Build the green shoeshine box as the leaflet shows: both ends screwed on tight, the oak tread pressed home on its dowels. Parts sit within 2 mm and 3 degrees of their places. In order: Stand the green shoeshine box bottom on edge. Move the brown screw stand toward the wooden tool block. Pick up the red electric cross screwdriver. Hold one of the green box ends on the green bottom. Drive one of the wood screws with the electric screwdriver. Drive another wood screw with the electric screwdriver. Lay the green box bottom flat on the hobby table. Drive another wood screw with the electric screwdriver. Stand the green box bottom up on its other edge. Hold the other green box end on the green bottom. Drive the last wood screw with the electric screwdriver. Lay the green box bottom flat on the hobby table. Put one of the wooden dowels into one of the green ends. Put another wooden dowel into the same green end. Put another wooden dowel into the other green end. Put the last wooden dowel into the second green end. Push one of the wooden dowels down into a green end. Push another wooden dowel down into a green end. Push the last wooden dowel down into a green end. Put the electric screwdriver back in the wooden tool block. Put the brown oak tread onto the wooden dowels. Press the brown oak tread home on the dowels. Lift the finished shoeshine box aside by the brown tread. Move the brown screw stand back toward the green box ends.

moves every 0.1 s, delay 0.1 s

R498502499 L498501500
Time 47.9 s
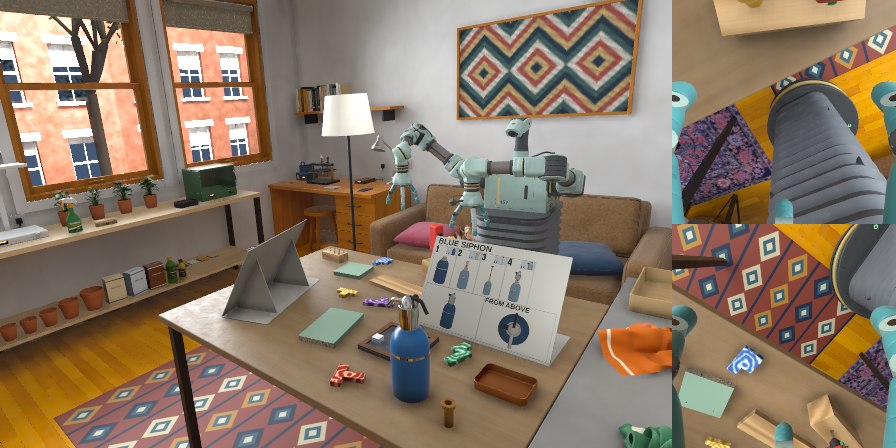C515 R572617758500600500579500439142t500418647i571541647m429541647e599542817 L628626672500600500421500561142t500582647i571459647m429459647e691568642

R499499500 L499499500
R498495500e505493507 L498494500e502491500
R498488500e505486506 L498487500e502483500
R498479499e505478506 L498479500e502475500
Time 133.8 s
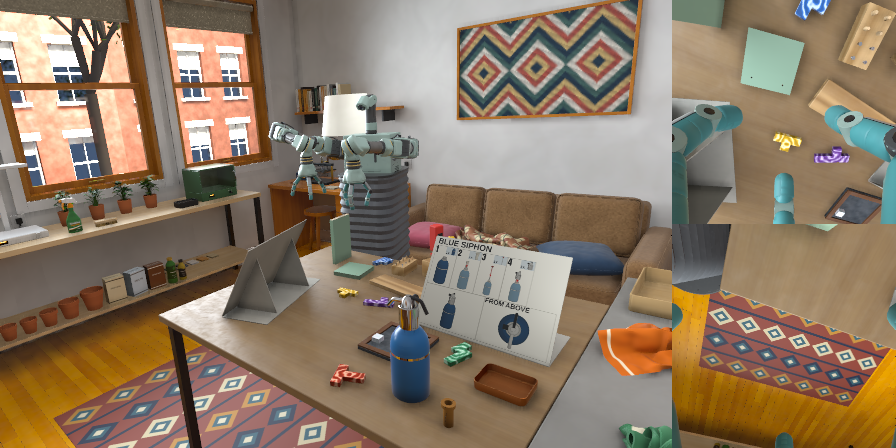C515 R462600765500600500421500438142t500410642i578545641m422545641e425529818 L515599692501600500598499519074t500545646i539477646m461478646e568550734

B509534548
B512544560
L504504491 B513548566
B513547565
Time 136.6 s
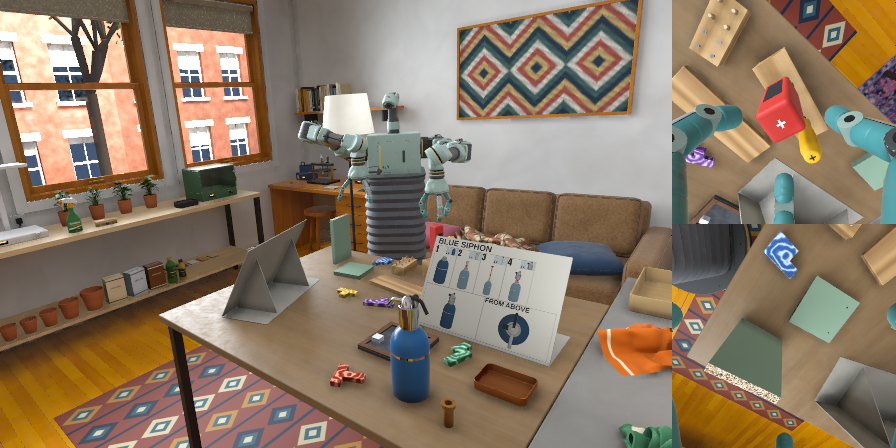C515 R520600724500600500444500417142t500410642i578545641m422545641e467529766 L594612671500600501588500548075t500545646i539477646m461478646e632558726

hold
hold
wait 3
L496512495
L495524493499500500500
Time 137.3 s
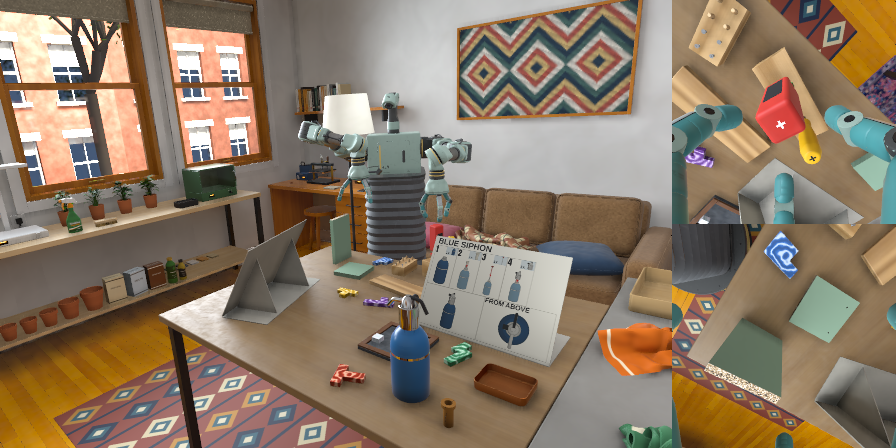C515 R520600725500600500444500417142t500410642i578545641m422545641e467529766 L593612671500600500588500548075t500545646i539477646m461478646e631558726

L494539493
L496547494
L497553496
L499554497
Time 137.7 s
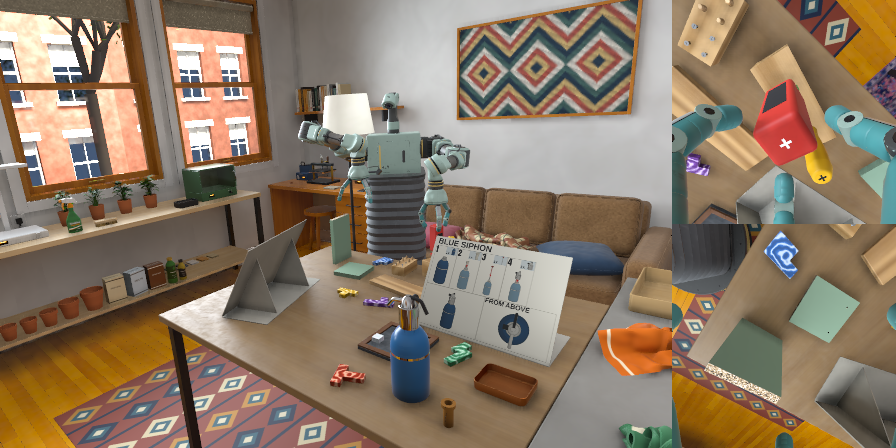C515 R520600724500600500444500417142t500410642i578545641m422545641e467529766 L592626670500600500588500548075t500545646i539477646m461478646e629567726

L499551497
L499545497
L499534496
L498524496
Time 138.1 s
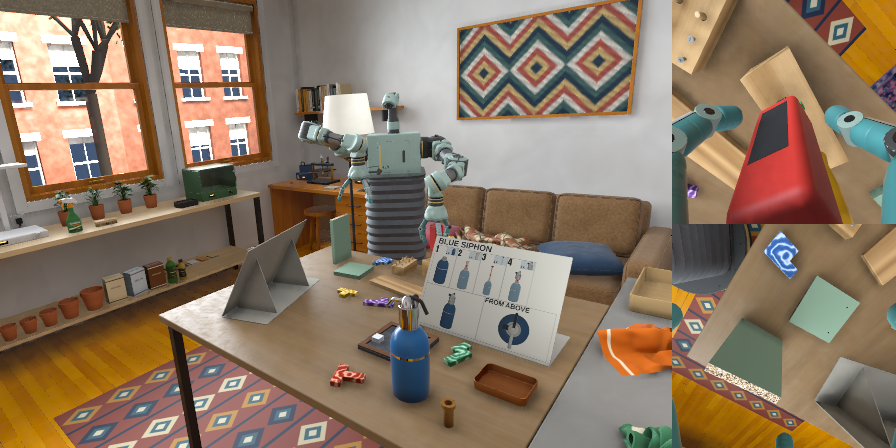C515 R520600725500600500444500417142t500410642i578545641m422545641e467529766 L592640670500600500588500548075t500545646i539477646m461478646e627575728

hold
hold
hold
L500503497t500496500i497502500m504502500
Lt500488500i490506500m510506500
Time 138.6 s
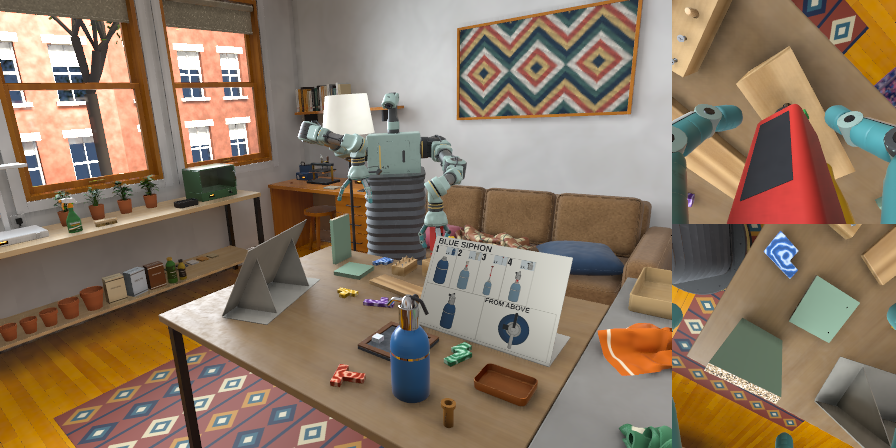C515 R520600725500600500444500417142t500410642i578545641m422545641e467529766 L592643670500600500588500548075t500545646i539477646m461478646e626577728

Lt500488500i490506500m510506500
Lt500488500i490506500m510506500
Lt500490500i490506500m510506500
Lt500495500i495503500m504502500
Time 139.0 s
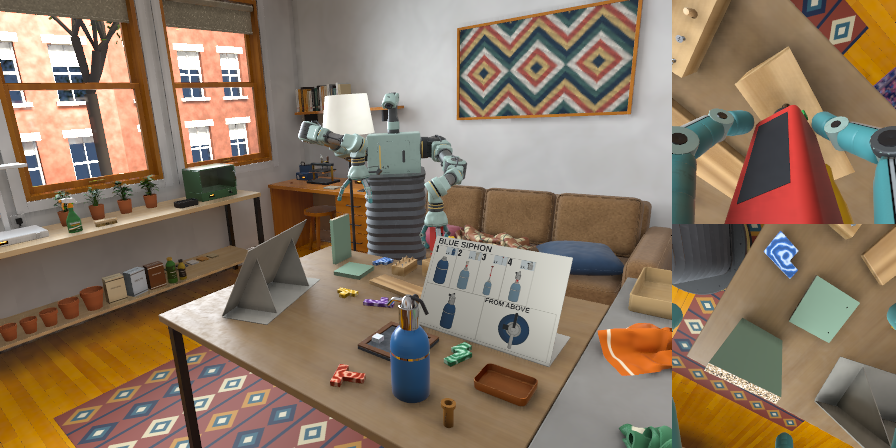C515 R520600725500600500444500417142t500410642i578545641m422545641e467529766 L592643670500600500588500548049t500531647i529483646m472484647e627577728

Lt500499500i499501500m501500500
Lt500482492i478513489m522512489
Lt500466481i460523472m540523471
L498502496t500457471i451528455m548527455
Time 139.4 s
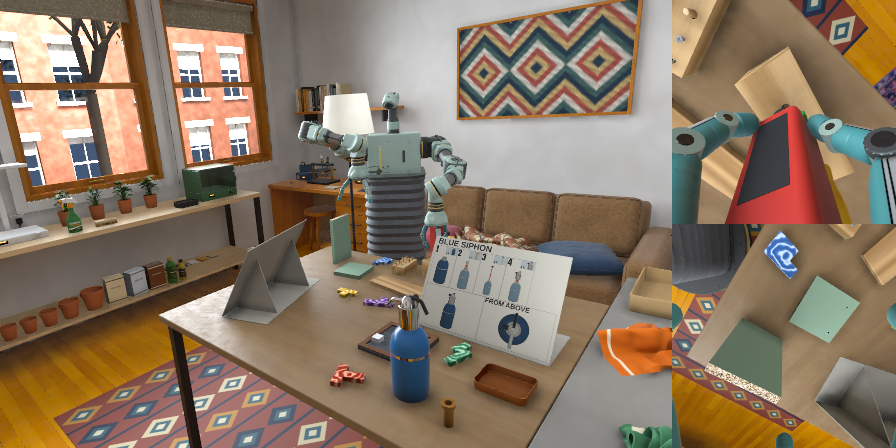C515 R520600725500600500444500417142t500410642i578545641m422545641e467529766 L593644670500600500588500548042t500528646i527485646m475486646e627577728

Li452527457m547526457
Lt500459473i452526458
L498501496500501501500
hold
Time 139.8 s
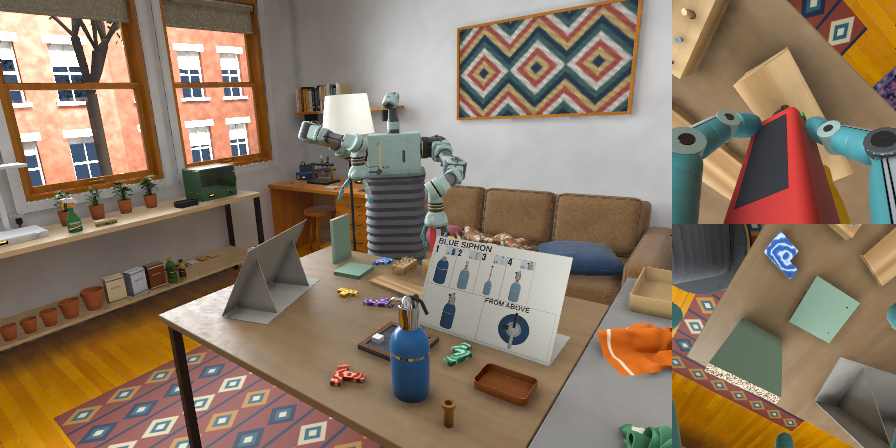C515 R520600725500600500444500417142t500410642i578545641m422545641e467529766 L593644670501600500588500547040t500527645i526486645m476487645e626577728

hold
hold
R498507497t500494496i504502497m495502497 L497494496
R497513494i505503497 L497486496
R495523491m496502497 L497475496
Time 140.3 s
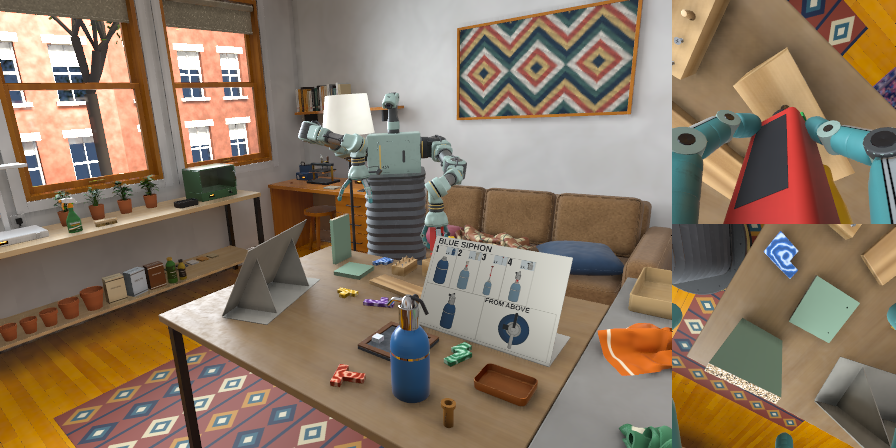C515 R520600724500600500444500417142t500409641i579546641m421546641e467529765 L593644670500600500588500547040t500527645i526486645m476487645e626577728

R494529488 L498467496
R493534487 L498462497
R493536486 L499459498
R493536486 L503454501
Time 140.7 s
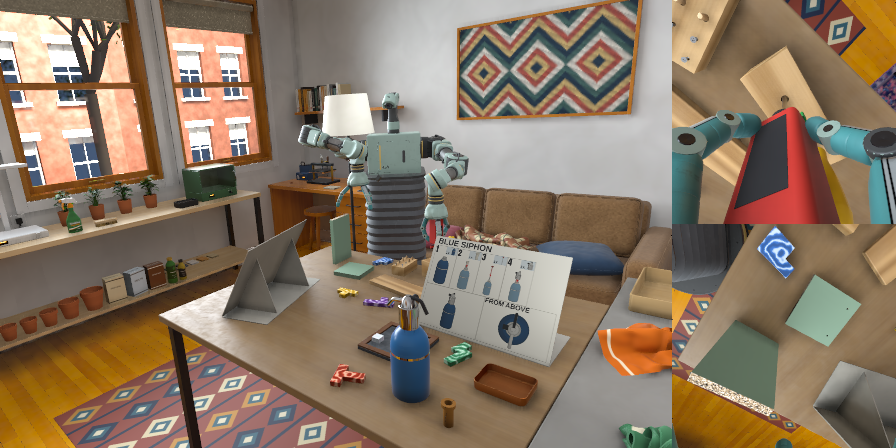C515 R519610721500600500444500417142t500404638i583548638m417548638e467536763 L592632670500600500588500547040t500527645i526486645m476487645e629570727

R493536486 L510451506
R493536486 L524452515
R494536486 L536457524
R494535486 L545462530
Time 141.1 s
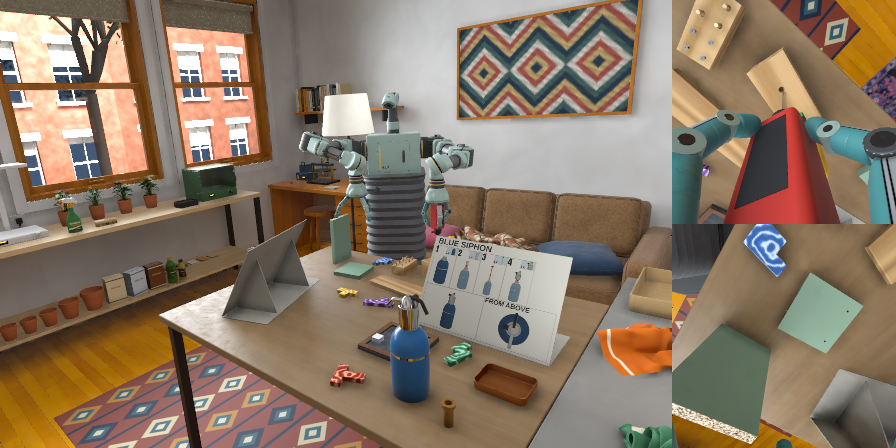C515 R516621716500600500444500417142t500404638i583548638m417548638e468543760 L596617673500600499588500547040t500527645i526486645m476487645e641561727

R494535486 L548464533
R493536486 L548465533
R493536486 L547465534
R492536486 L547465534
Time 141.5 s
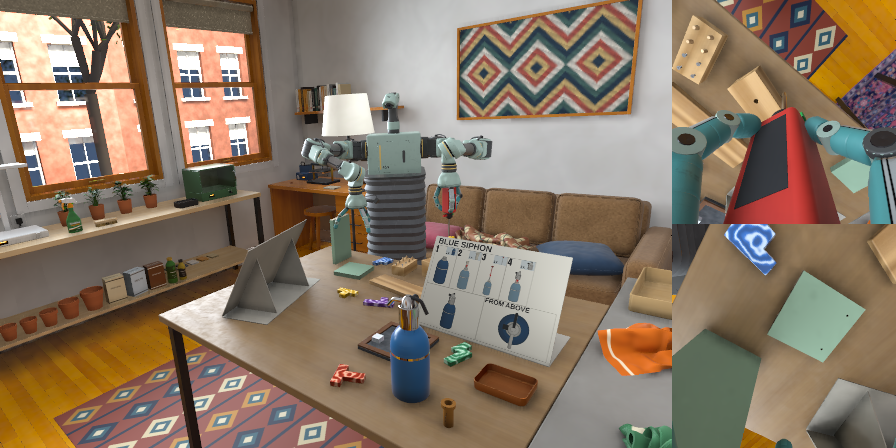C515 R515633712500600500444500417142t500404638i583548638m417548638e470551757 L612605685500600499588501547040t500527645i526486645m476487645e662554734

R492536486 L547464534
R492536486 L547464534t500460474i452525458m547525458
R493536486 L547464534
R493536486 L547465534
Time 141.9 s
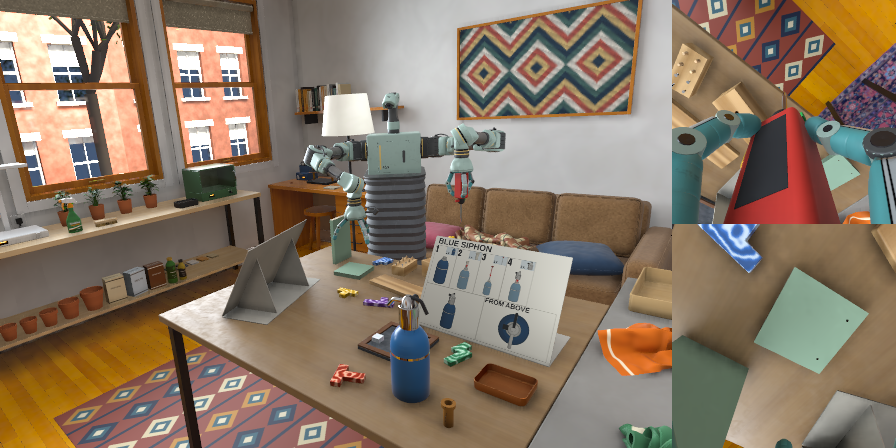C515 R513644708500600500444500417142t500404638i583548638m417548638e473559755 L628593697499600499588501547040t500527645i526486645m476487645e678548744

R493537486 L547465534
R492537485 L546465533
R492536486 L545465532
R493531487 L538470528
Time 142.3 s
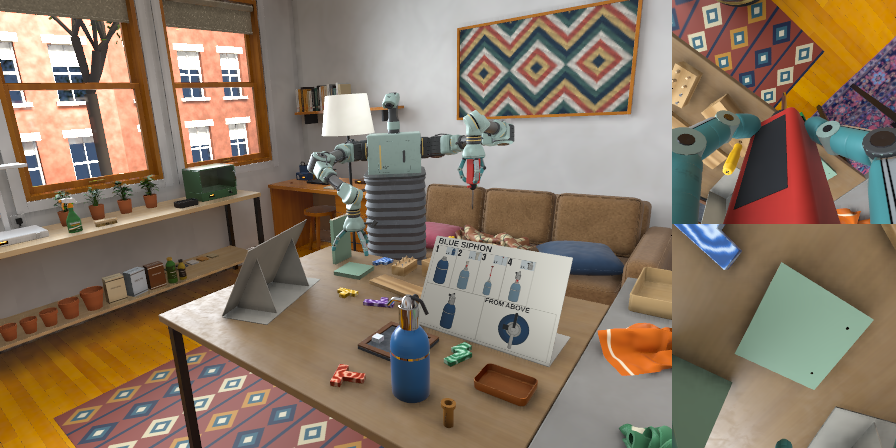C515 R511655704500600501444501417142t500404638i583548638m417548638e477568754 L643581709499600499588501547040t500526645i526485645m476487645e691542756

R494524490 L530477522
R496516493 L518486513
hold
hold
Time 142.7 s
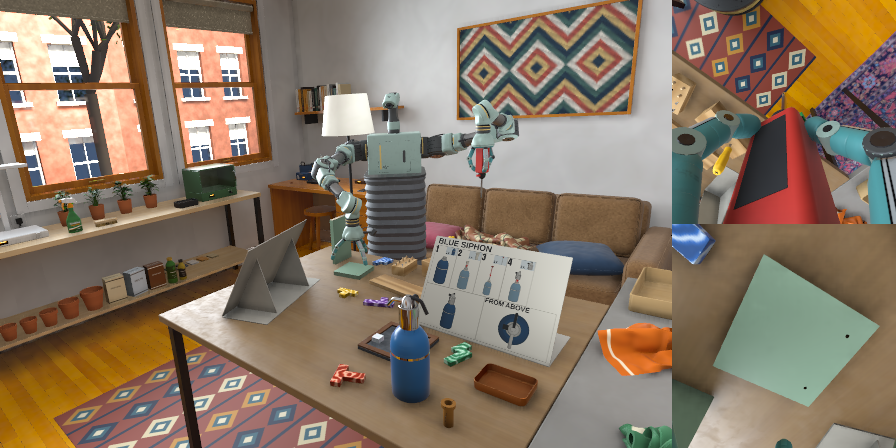C515 R510662702500600500444500417142t500404638i583548638m417548638e479572753 L653574716499600499588501547040t500526645i526485645m476487645e696540762

hold
Lm548524458
hold
hold
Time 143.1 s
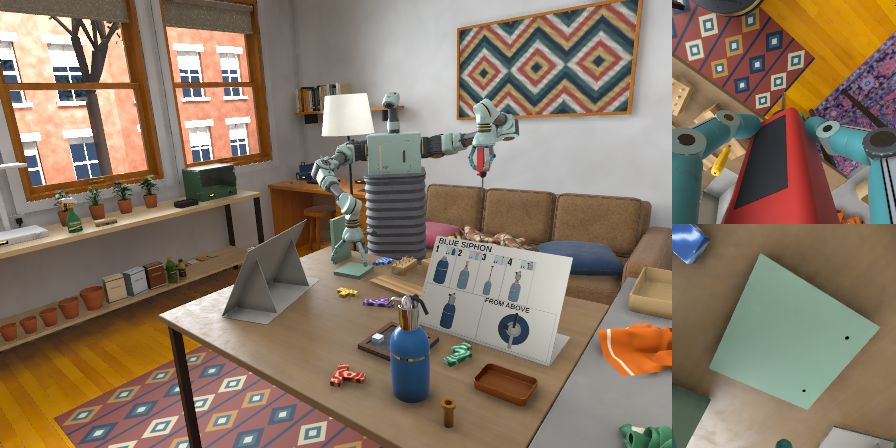C515 R510663701500600500444500417142t500404638i583548638m417548638e479573753 L653574717500600500588501547040t500526645i526485645m476486645e696539763

hold
L498498500
hold
Lt500461474i451525457
hold
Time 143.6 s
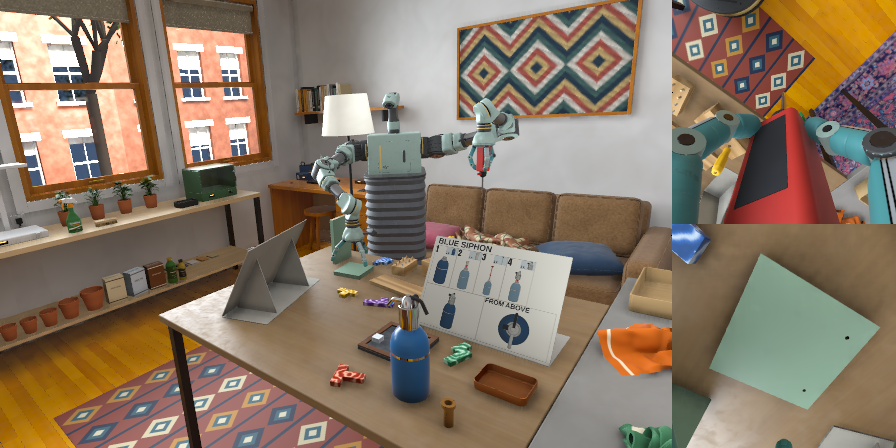C515 R510663701500600500444500417142t500404638i583548638m417548638e479573753 L653573717500600500588501547040t500526645i526485645m476486645e696539763

hold
R499513499
R499524500500499500500
R499533500
R498534499
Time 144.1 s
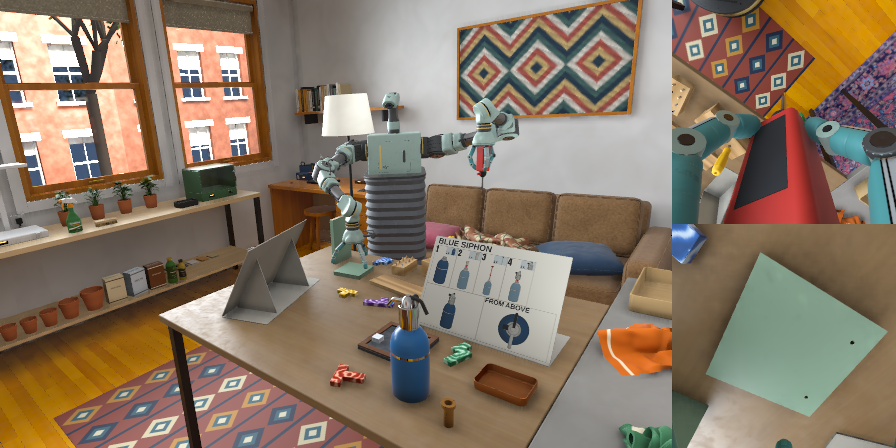C515 R510668702500600500444500417142t500404638i583548638m417548638e480576753 L653573717500600500588501547040t500526645i526485645m476486645e696539763

R498525498
R499515498
L499500499
Rt500505504i494496505m503498503
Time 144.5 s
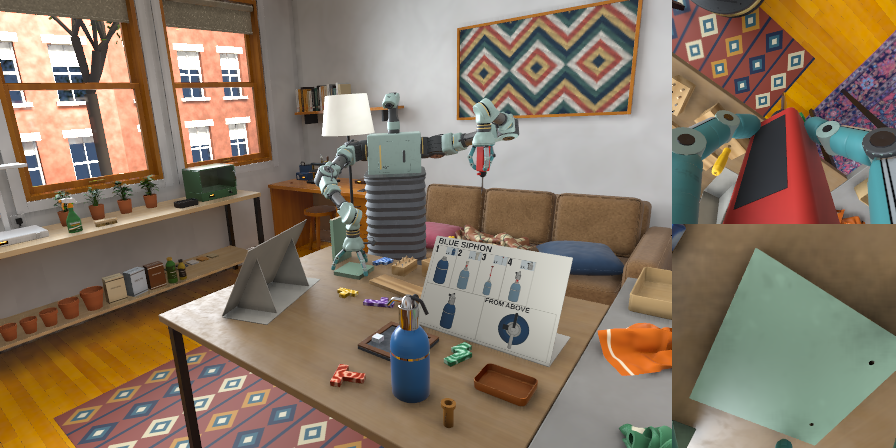C515 R510674702500600500444500417142t500404638i583548638m417548638e482581753 L653573717500600500588501547040t500526645i526485645m476486645e696539763

Rt500513508i487492508m510494507
Rt500513508i487492508m510494508
Rt500512505i487493505m511494506
Rt500508502i493497501m510494503
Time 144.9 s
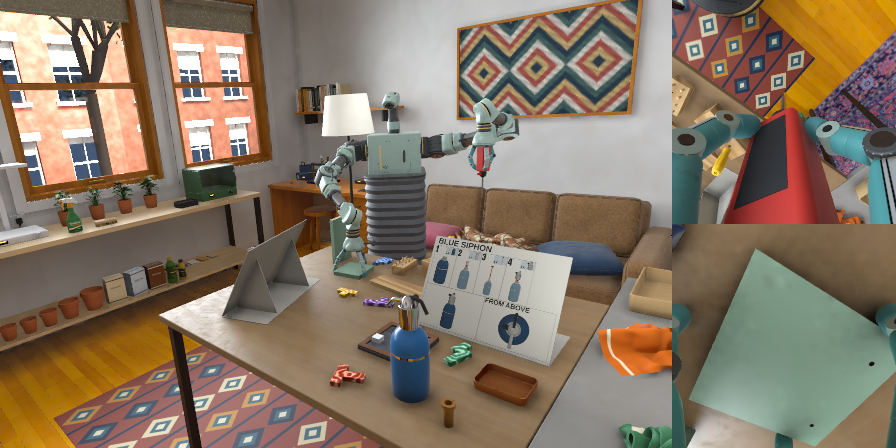C515 R510674702500600500444500417142t500418646i571541646m426542645e482581753 L653573717500600500588501547040t500526645i526485645m476486645e696539763

Rt500506500i503502499m501500500
Rm499502499
Rt500504500
Rt500509500i501501499
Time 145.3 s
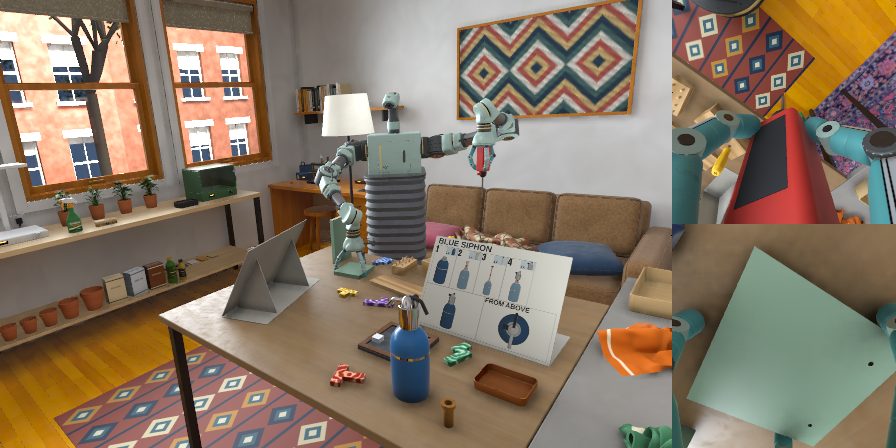C515 R510674702500600500444500417142t500425647i575543645m426542644e482581753 L653573717500600500588501547040t500526645i526485645m476486645e696539763

Rt500508503i485492505m520489507
Rt500525504i460478507m544475507
Rt500542500i437464498m567462496 Lt500462475i450525456m548524457
Rt500547496i429464492m573462488
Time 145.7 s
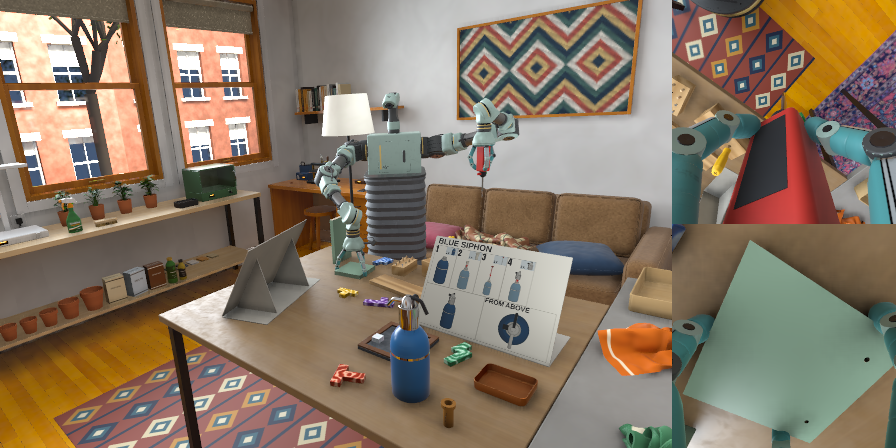C515 R510674702500600500444500417133t500434649i571536646m431535647e482581753 L653573717500600500588501547040t500526645i526485645m476486645e696539763

Rt500547495m573464488
Ri430467492
hold
Ri429467492
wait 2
R498497497
R498488497
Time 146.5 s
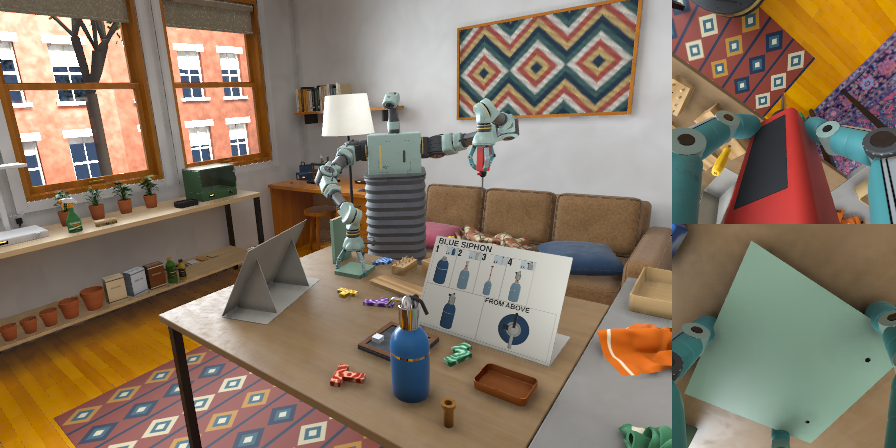C515 R510674702500600501444501417131t500435650i571535646m432535647e482581753 L653573717500600500588501547040t500526645i526485645m476486645e696539763

R497473496497503499500i428468492m573464488
R496460496495507497500
R493448496491514491500
R491441495487521486500
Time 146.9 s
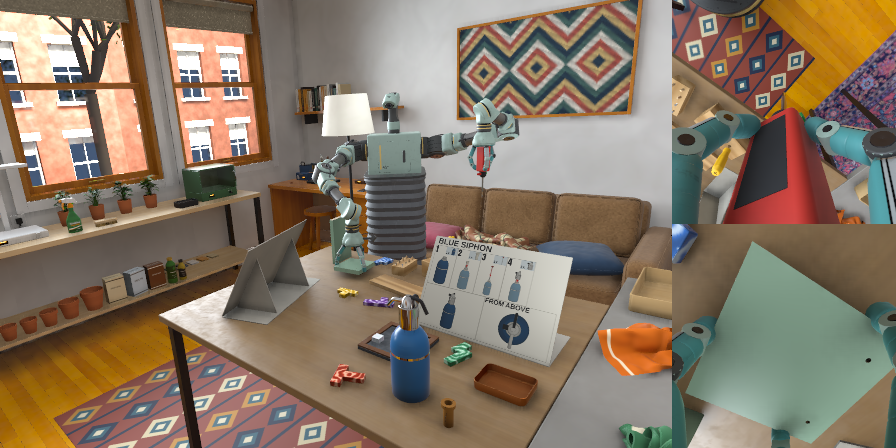C515 R509665701502600497441499419131t500436650i571535646m432535647e475572755 L653573717500600500588500547040t500526645i526485645m476486645e696539763

R488440494485527481500
R488444493485529478500i428469492m574465488
R486453492486531474500
R486463492486532470500
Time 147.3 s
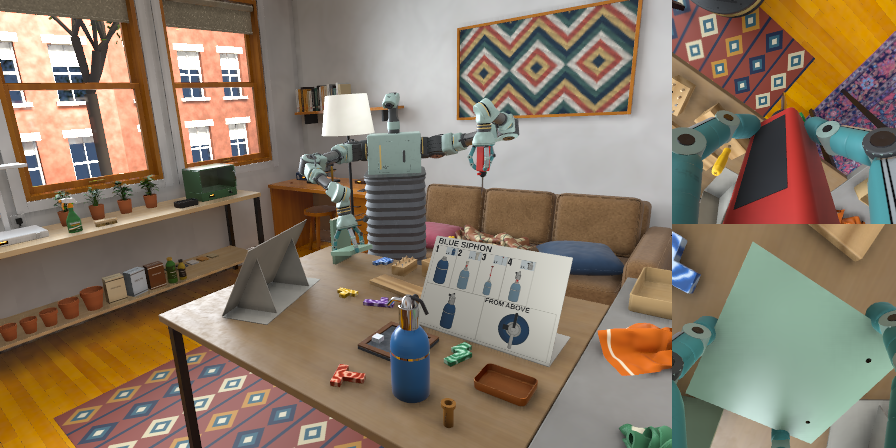C515 R507645699519596478420502440130t500436650i571536646m432535647e458566767 L653573717500600500588501547040t500526645i526485645m476486645e696539763

R485472492487532466500
R485477491488531464500t500544495i427469491m574465487
R484481491490529462500 Lt500462476i450525455
R484484491492527460500
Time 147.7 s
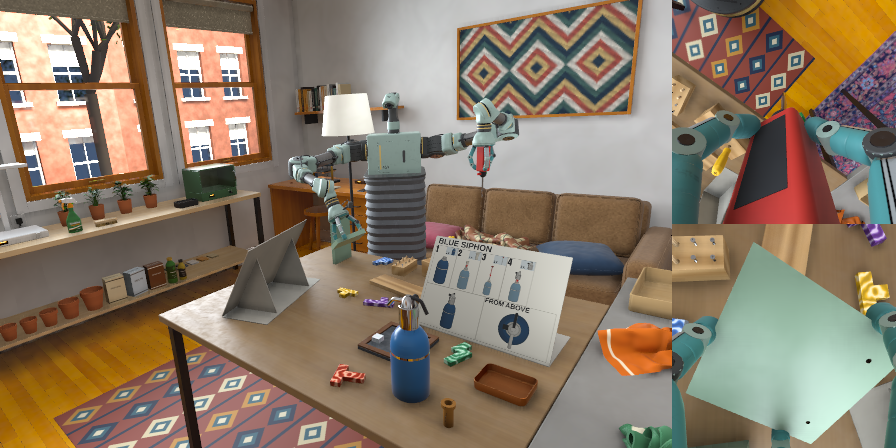C515 R503634696541579455409529470130t500436650i570536646m432535647e445573782 L653573717500600500588501547040t500526645i526485645m476486645e696539763

R484489491494525458500
R484494490495522457500
R484504489496519457500
R484515489497516457500t500543495i426469491m575466487
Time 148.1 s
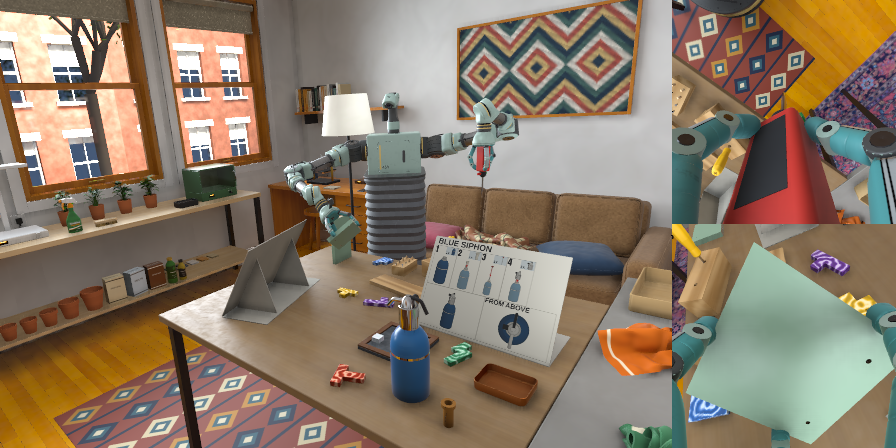C515 R500629693558552437428569491130t500436650i570536646m432535647e442587793 L653573717500600500588501547040t500526645i526485645m476486645e696539763

R485529490498513459500
R486541491498510463500
R487551492498508466500
R488558492499506469500
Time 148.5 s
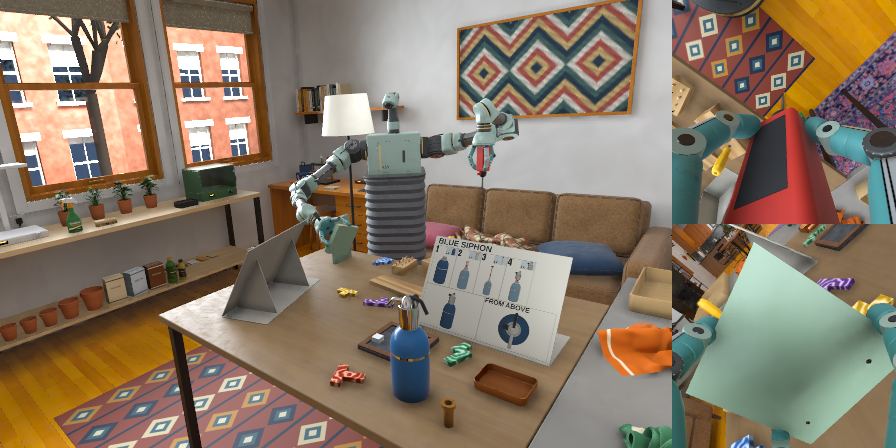C515 R496637690566524428464593499130t500436650i570536646m432535647e453611797 L653573717500600500588501547040t500526645i526485645m476486645e696539763

R490557493499504472500m576466486
R492552494499503477500
R494538495499502484500
R496523496t500542496i425469490m576466487
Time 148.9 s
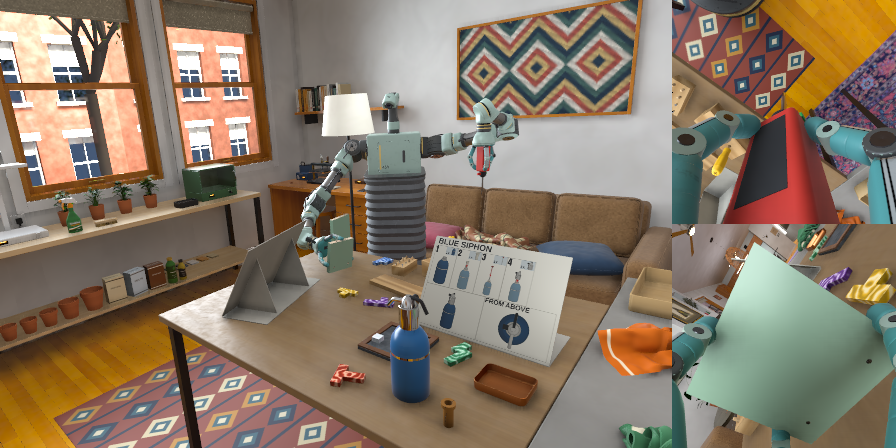C515 R494654688567503425495600499130t500437650i570536646m432536647e470622789 L653573717500600500588501547040t500526645i526485645m476486645e696539763

hold
hold
Lt500463477i450525454m549523456
hold
